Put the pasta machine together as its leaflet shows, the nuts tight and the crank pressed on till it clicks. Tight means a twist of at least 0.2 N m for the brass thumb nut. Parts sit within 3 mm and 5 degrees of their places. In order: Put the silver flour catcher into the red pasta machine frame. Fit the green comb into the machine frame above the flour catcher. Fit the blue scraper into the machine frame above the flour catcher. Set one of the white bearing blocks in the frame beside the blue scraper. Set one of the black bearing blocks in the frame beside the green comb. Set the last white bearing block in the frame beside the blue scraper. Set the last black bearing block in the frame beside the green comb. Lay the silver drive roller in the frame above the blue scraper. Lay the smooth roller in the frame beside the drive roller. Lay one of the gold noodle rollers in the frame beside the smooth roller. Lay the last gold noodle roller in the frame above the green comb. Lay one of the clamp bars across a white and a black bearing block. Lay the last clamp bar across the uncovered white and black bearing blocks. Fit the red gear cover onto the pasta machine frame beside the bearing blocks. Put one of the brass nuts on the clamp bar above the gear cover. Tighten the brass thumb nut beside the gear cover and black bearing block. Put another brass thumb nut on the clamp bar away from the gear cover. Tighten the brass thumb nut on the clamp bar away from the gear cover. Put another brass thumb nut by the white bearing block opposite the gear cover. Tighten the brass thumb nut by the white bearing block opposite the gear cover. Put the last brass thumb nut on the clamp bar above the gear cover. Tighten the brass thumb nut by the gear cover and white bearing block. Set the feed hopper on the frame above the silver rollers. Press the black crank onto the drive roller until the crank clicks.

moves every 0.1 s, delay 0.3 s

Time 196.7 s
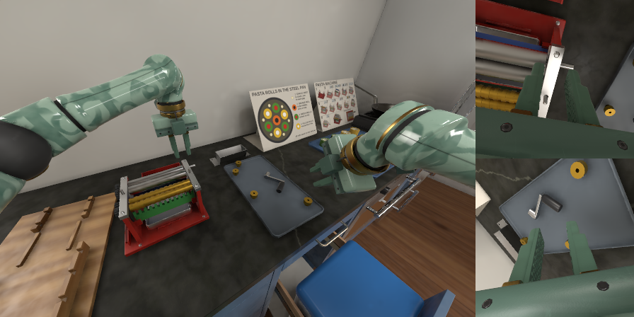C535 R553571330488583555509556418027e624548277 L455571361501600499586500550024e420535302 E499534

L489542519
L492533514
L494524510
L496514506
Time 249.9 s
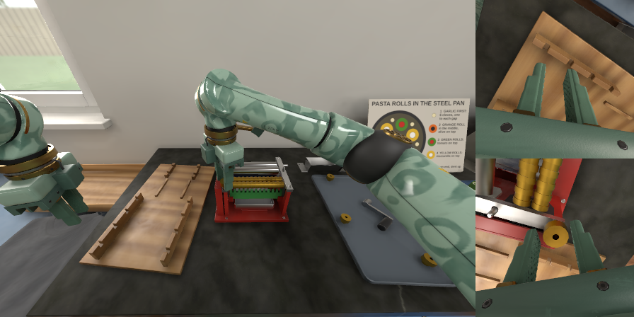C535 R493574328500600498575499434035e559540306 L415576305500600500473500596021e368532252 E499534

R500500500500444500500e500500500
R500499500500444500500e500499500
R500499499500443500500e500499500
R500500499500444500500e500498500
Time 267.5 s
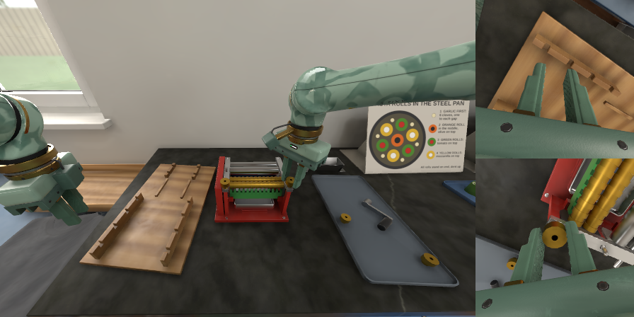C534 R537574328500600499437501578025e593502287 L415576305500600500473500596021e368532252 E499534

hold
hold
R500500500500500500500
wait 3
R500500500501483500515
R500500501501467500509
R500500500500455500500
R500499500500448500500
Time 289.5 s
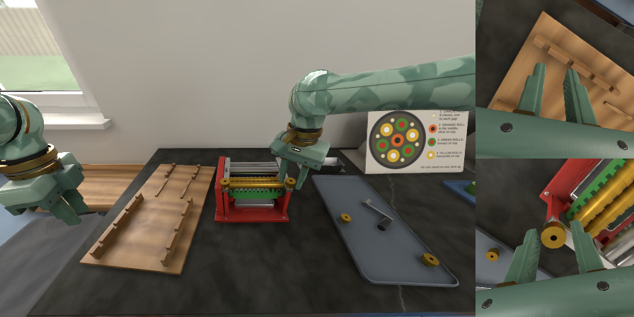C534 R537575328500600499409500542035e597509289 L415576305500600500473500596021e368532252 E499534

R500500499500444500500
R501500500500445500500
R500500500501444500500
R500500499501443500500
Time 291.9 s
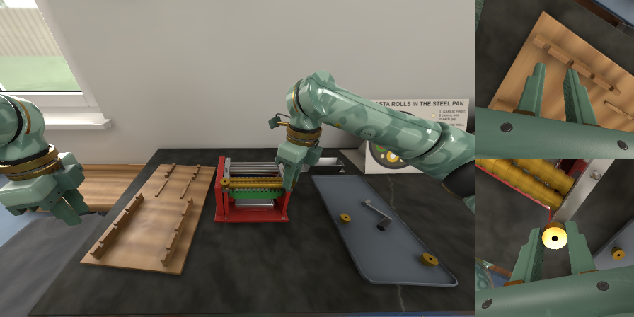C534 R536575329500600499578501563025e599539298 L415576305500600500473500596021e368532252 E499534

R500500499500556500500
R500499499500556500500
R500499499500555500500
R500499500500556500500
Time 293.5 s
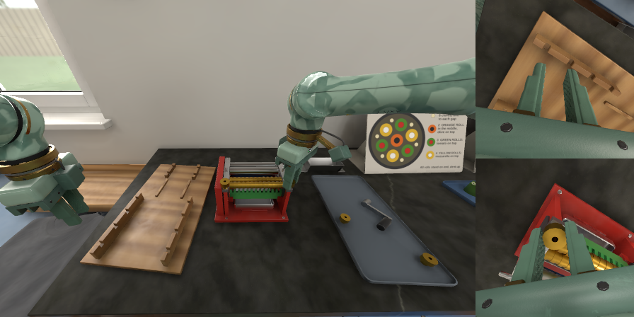C534 R537576328500600499416500446024e596507289 L415576305500600500473500596021e368532252 E499534

R500499502500556501500e501501500
R500499502500557501500e500501501
R500499502500554500500e501504502
R500500499500486500500e500500500
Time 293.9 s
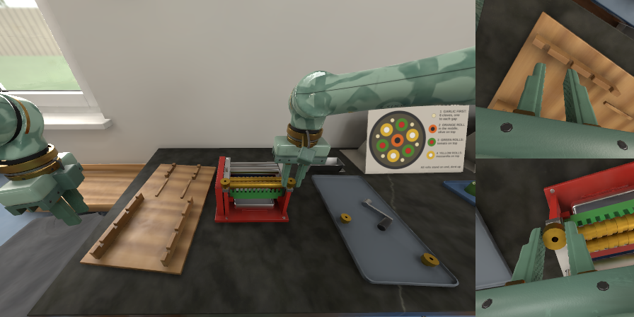C534 R537575328500600499403500523024e594504288 L415576305500600500473500596021e368532252 E499534

R499500498
hold
hold
hold
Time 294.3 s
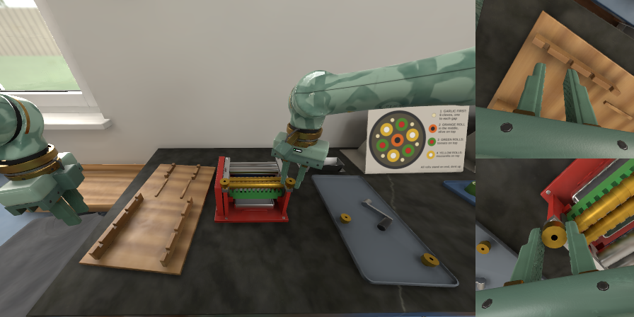C534 R537575328500600499405500532024e594504287 L415576305500600500473500596021e368532252 E499534

E496500
E476500
E446500
E417500
E402500
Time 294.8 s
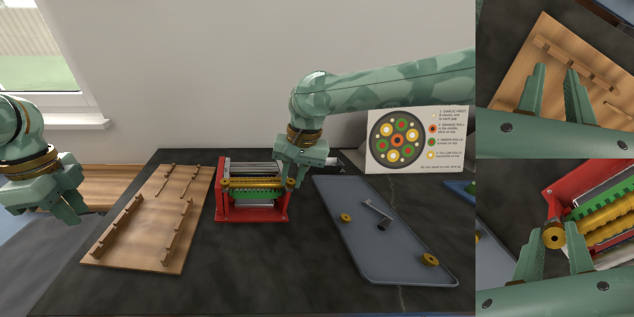C535 R536575329500600499405500531024e594504288 L414576305500600500472500596021e368532251 E499534

E409500
E436500
hold
hold
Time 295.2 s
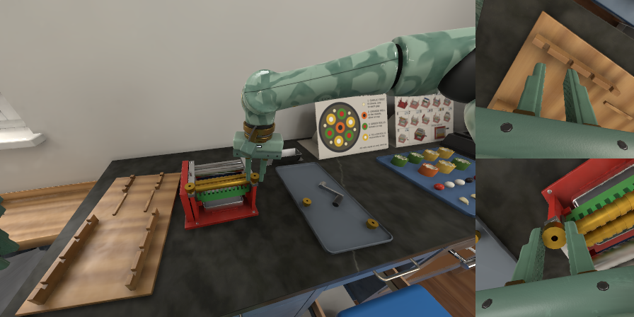C535 R502575334500600499400500499024e570504314 L395576273500600500443500582021e368532207 E480534

hold
hold
hold
hold
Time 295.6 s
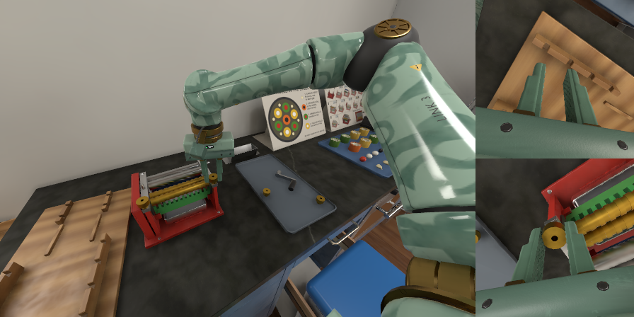C534 R485575333501600499402500482024e555504325 L389576254500600500430500571021e374532185 E471534

R500500499500500500515
R500500499500500500511
R501499500
R501491500
R501482500500499500506
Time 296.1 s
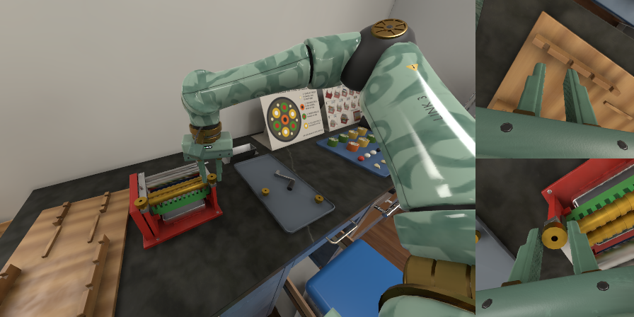C534 R485576333501600499402500482035e555504325 L389576254500600500430500571021e374532185 E471534

R509478500500495500500
R521480501500491500500
R532490503500486500500
R539502504500482500500
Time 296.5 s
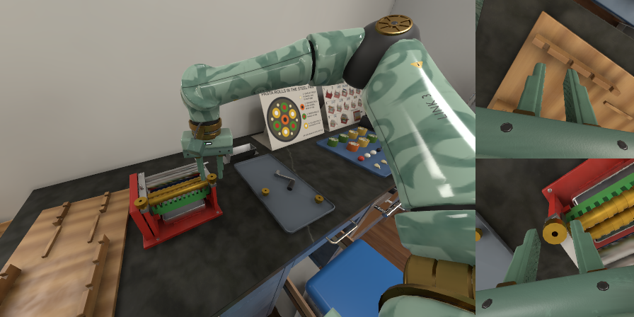C534 R485571333501600499402500480041e557502323 L389576254500600500430500571021e374532185 E471534

R542511505500481499500
R542515504500481499500
R542516504500481499500
R543517504500480500500
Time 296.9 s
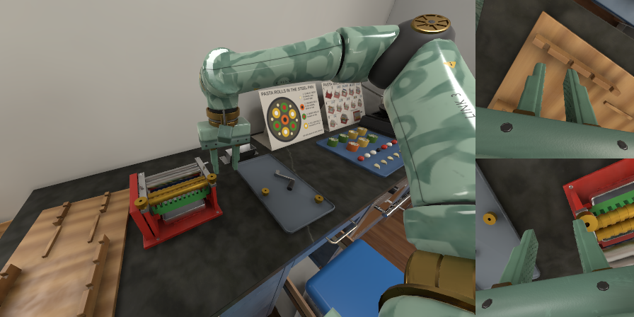C534 R499568334500600499409500460041e572506324 L389576254500600500430500571021e374532185 E471534

R543517505500480500500
R543517504500481499500
R542517504500481499500
R541517504500481499500
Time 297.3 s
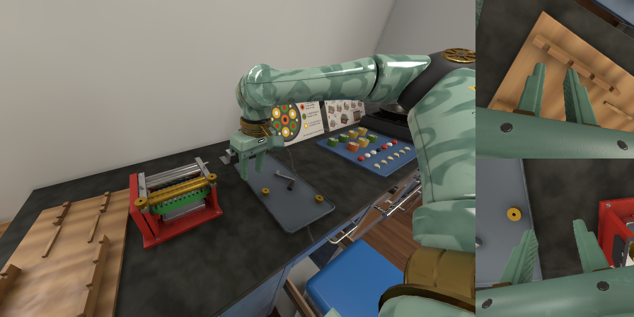C534 R516575336499600499424499435041e590517323 L389576254500600500430500571021e374532185 E471534

R542517504500481499500
R542516504500480499500
R542516505500480499500
R542517505500481499500
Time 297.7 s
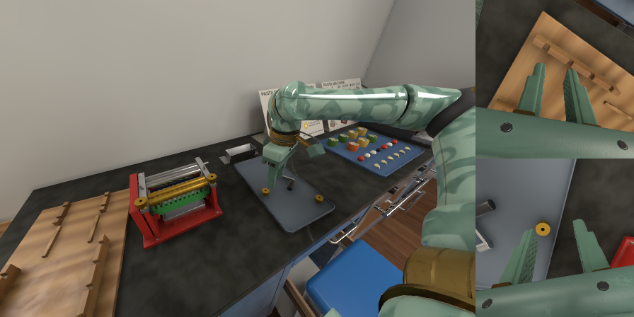C534 R536583338500600499447499415041e605529316 L389576254500600500430500571021e374532185 E471534

R542517505500481499500
R542516504500481499500
R539515504500482499500
R534513503500485499500
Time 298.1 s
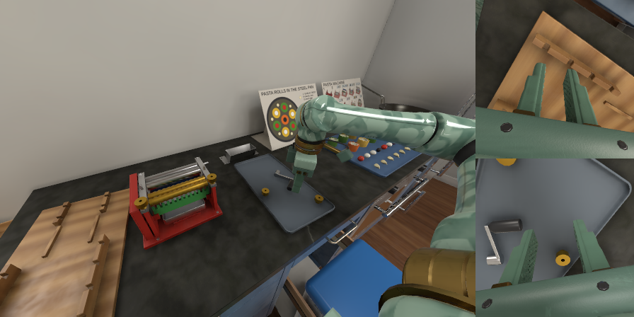C534 R551589340500600499470499405041e617540306 L389576254500600500430500571021e374532185 E471534

R526510503500489499500
R517507502500492499500
R509503501
R504501500
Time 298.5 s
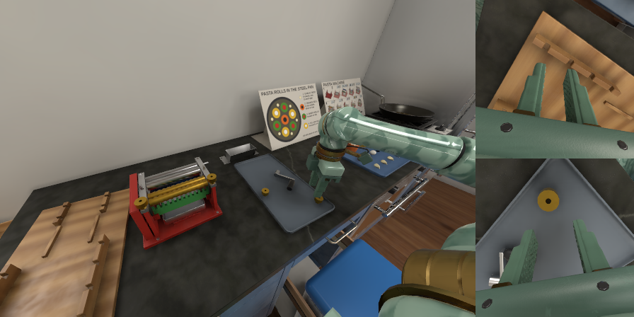C534 R566595341500600499494499400041e623548297 L389576254500600500430500571021e374532185 E471534

R501500500501500500500
hold
hold
hold
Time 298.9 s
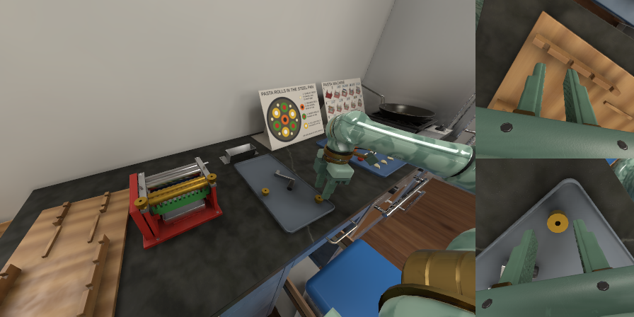C534 R570597342501600499500499400041e624549295 L389576254500600500430500571021e374532185 E471534

hold
hold
R499500500
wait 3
R501508498e501505497
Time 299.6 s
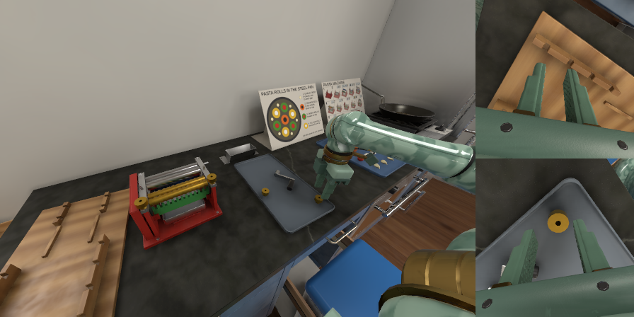C534 R570597342501600499499499400041e624549295 L389576254500600500430500571021e374532185 E471534

R501517496e501508496
R501520497
R501517498
R501510499
hold
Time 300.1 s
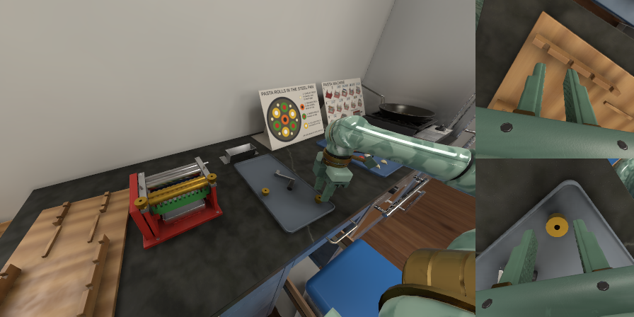C534 R570601341501600499499499400041e624551294 L389576254500600500430500571021e374532185 E471534

hold
R500499500500500500460
hold
hold
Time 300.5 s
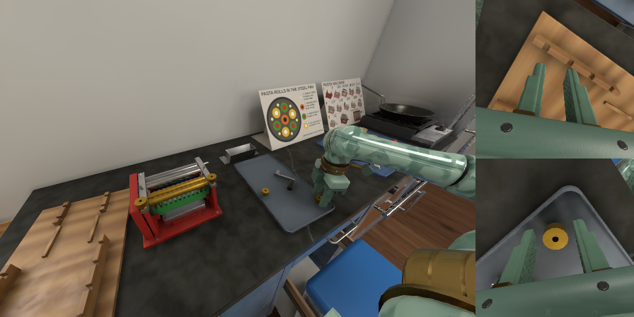C534 R570605341501600499499499400041e624551294 L389576254500600500430500571021e374532185 E471534

hold
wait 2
R500490499
R498480499500499500500
R491472501500493500500
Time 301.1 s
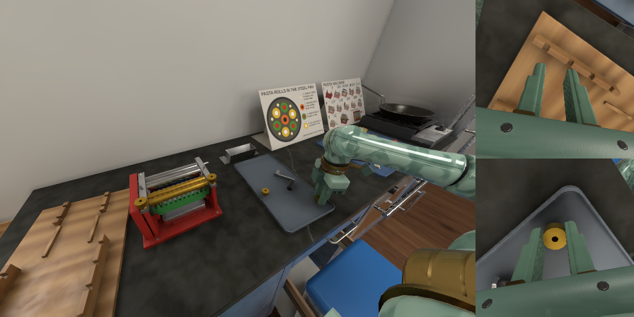C534 R570605341501600499499499400024e624551294 L389576254500600500430500571021e374532185 E471534

R482470503499485500500
R471476506499476500500
R464484507500470500500
R461488508500468500500
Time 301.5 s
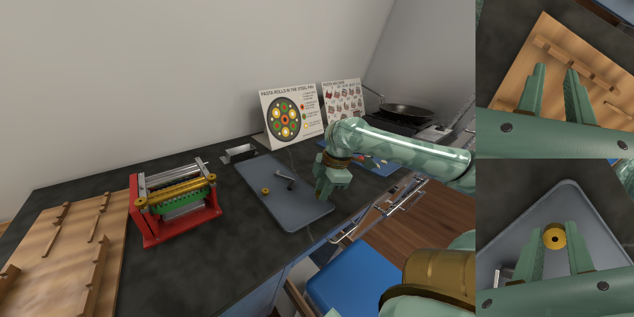C534 R567596341501600500506499400024e622547298 L389576254500600500430500571021e374532185 E471534

R461489507500468501500
R461488507500467501500
R461488508501467501500
R460488508501467501500e469480523
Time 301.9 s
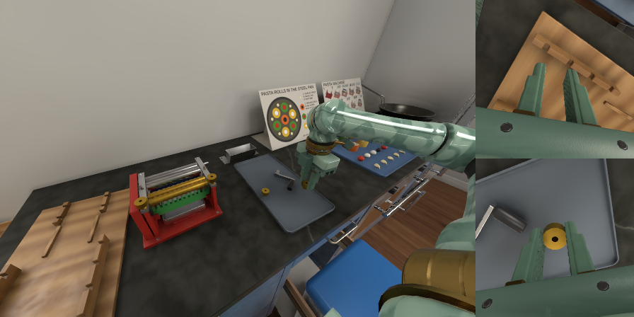C534 R553590344502600498547498412024e613537310 L389576254500600500430500571021e374532185 E471534

R460488508500467501500
R461488508500467501500
R461489507500468501500
R461488508501468501500
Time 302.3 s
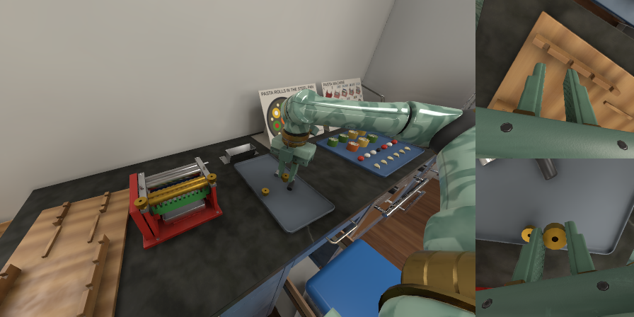C535 R536585348501600499583498444024e600529320 L389576254500600500430500571021e374532185 E471534

R461488508501467501500
R461488508500467501500
R462488508500468500500
R462488508501468500500
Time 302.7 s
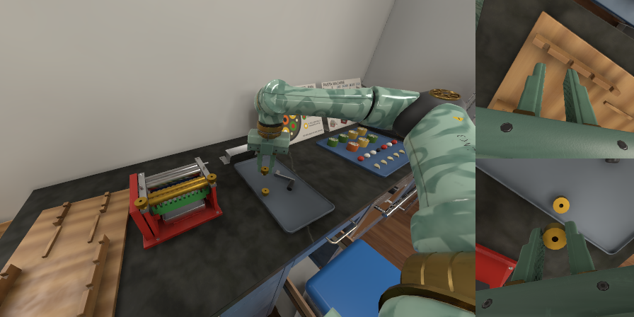C534 R520580351501600499599499488024e585526328 L389576254500600500430500571021e374532185 E471534

R461489508501467501500e462497508
R461489507501467501500
R462488507501468501500
R462488508500468501500
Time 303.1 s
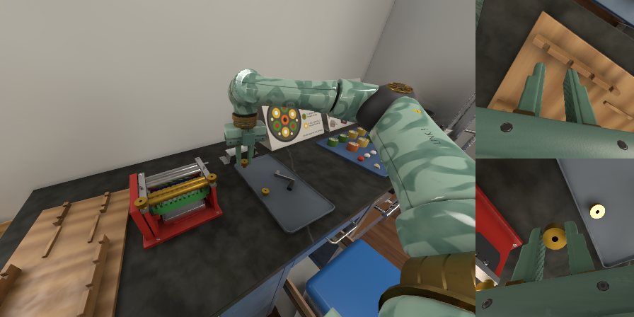C534 R503576354501600499594499535024e569525332 L389576254500600500430500571021e374532185 E471534

R462490509500468501500
R462492508501468501500
R462494508501468500500
R466497507501471500500
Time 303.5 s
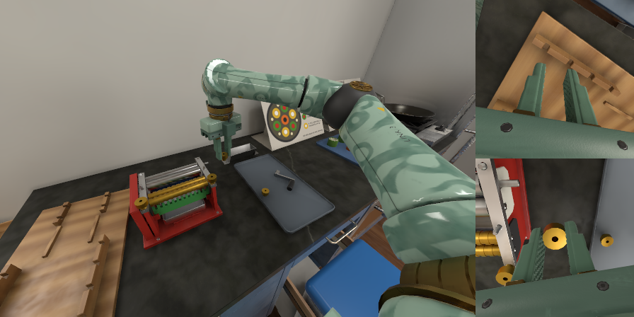C534 R487571357501600498567501574024e551526334 L389576254500600500430500571021e374532185 E471534

R471500506501475501500
R483505505501484501500
R492509503501493500500
R498507502501498500500
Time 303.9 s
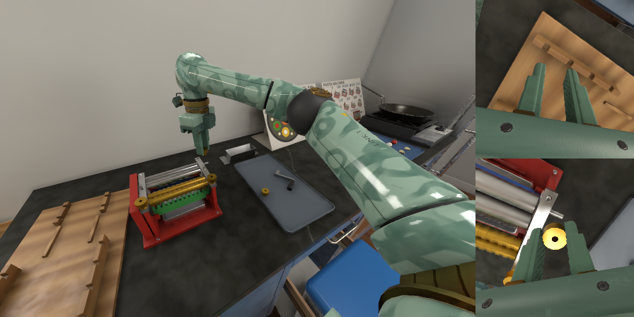C534 R470569361501600498525502597024e534529332 L389576254500600500430500571021e374532185 E471534

hold
R501500500
hold
hold
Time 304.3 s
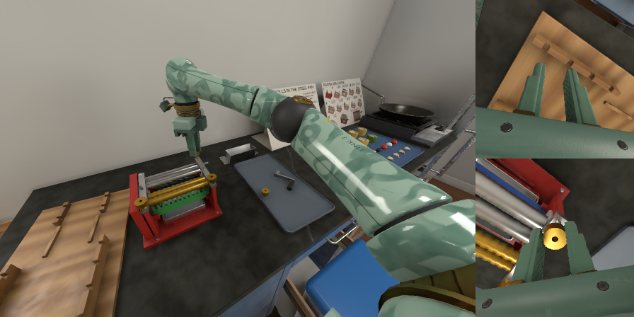C535 R468572361501600499518501598024e531531331 L389576254500600500430500571021e374532185 E471534

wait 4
R501499499
hold
hold
hold
R500500501
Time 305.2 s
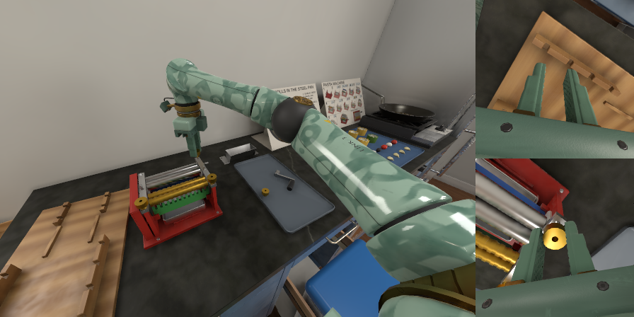C534 R468572361501600499518501598024e532531331 L389576254500600500430500571021e374532185 E471534

R500501502499500500500
R500502503
R500504502
R500504500
R501504499
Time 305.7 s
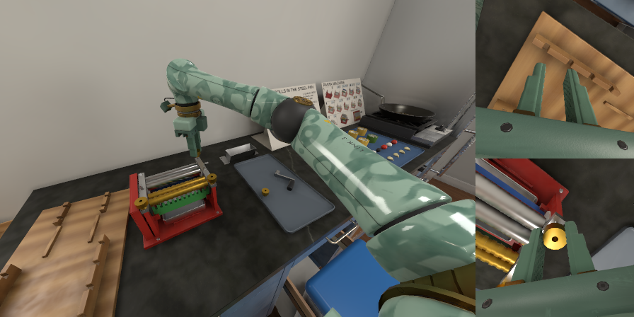C534 R468573362501600498518502598024e531532331 L389576254500600500430500571021e374532185 E471534

R501504500
R500500500500500500500
hold
hold
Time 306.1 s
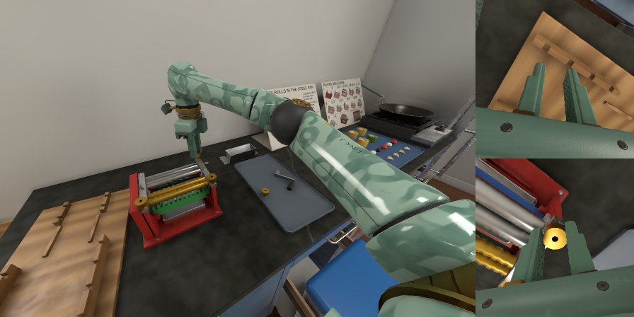C534 R468574362501600498518502598024e531533331 L389576254500600500430500571021e374532185 E471534

hold
hold
hold
R501500501500516500500
R501500501500533500500
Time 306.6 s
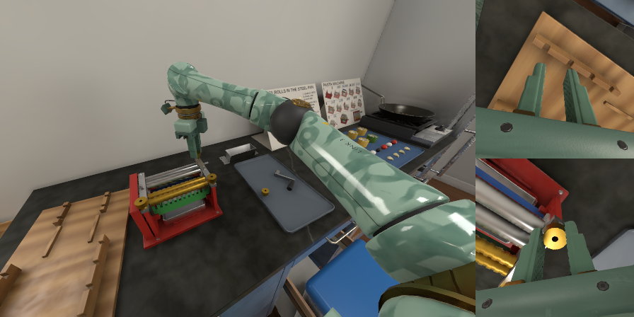C534 R468574362501600498518502598024e531532331 L389576254500600500430500571021e374532185 E471534

R501500500500546500500
R501500500500553499500
R500500500500556499500
R500500500500556499500e500486496
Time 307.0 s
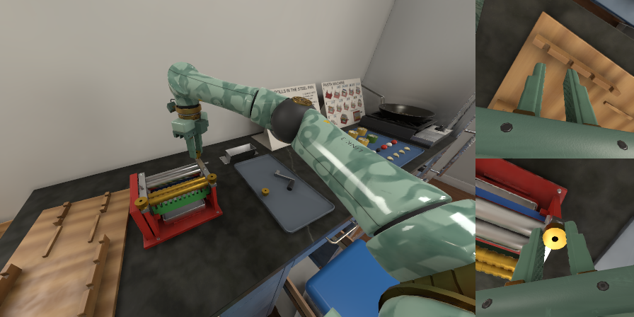C534 R468574362500600498555501583024e532530331 L389576254500600500430500571021e374532185 E471534

R500500500500556499500
R500500500500557499500
R500500500500557499500
R499500500500556499500e497486495
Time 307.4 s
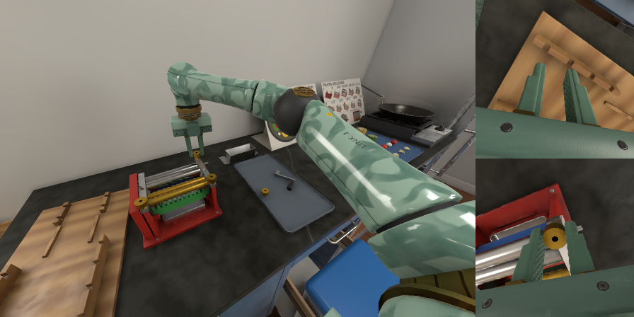C534 R468574363500600498599500516024e532525330 L389576254500600500430500571021e374532185 E471534

R499500500500556499500e497491496
R499500500500556499500e497498498
R498500500500556499500
R498500500500557500500e498499500
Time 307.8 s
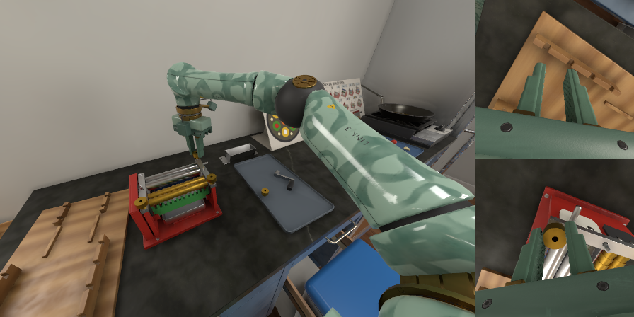C534 R468575363500600498579499438024e531521329 L389576254500600500430500571021e374532185 E471534

R498500500500557500500e499501501
R498500501500557500500e499501501
R498500501500556500500e499500500
R498500501500557500500e498501501
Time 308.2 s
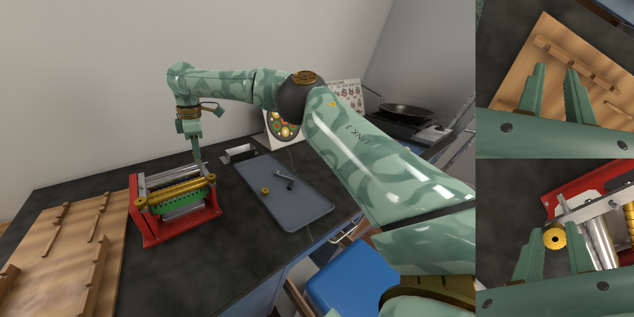C534 R468574362501600498498498400024e531520329 L389576254500600500430500571021e374532185 E471534

R498500502500557500500
R498500502500557500500e499500500
R498500502500556500500e499503502
R498500502500556500500
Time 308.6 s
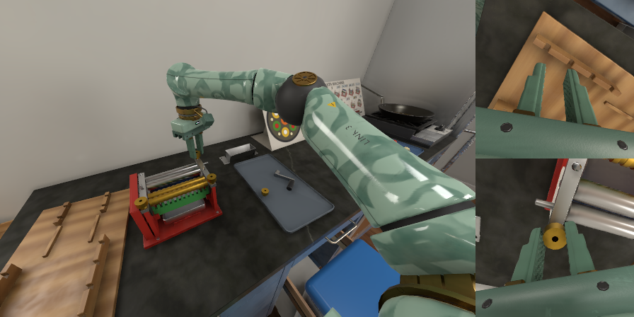C534 R468574362501600498432499426024e531520328 L389576254500600500430500571021e374532185 E471534

R498500503501557500500e498499500
R499500503501557499500e499503501
R499500503500557499500e500503501
R499500503501555500500
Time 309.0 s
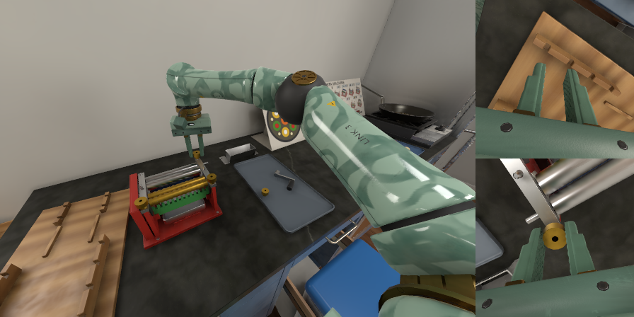C534 R468575362501600498400501499024e531520329 L389576254500600500430500571021e374532185 E471534

R499500503501549500500
R500500502501541499500
R500500502501525499500
hold
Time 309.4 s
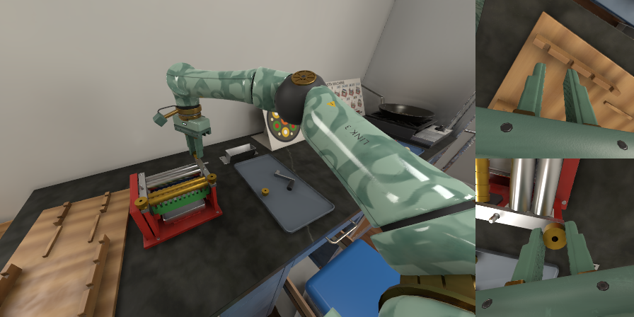C534 R468575362500600497429502570024e531519328 L389576254500600500430500571021e374532185 E471534

hold
hold
R500500500500500500500
hold
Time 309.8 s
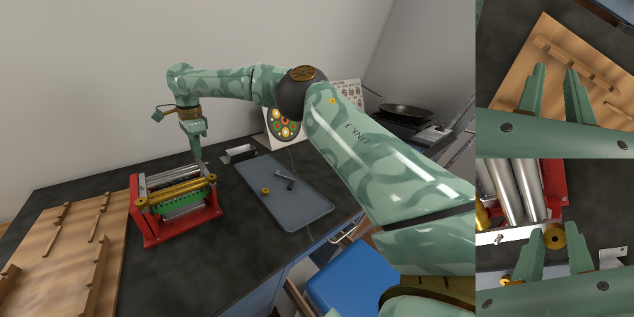C534 R468575362500600498446502584024e531518327 L389576254500600500430500571021e374532185 E471534

hold
hold
R500499500500500500500
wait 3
R500500501500483500515
R500500502501465500511
R501500501500453500500
R501500500500447500500
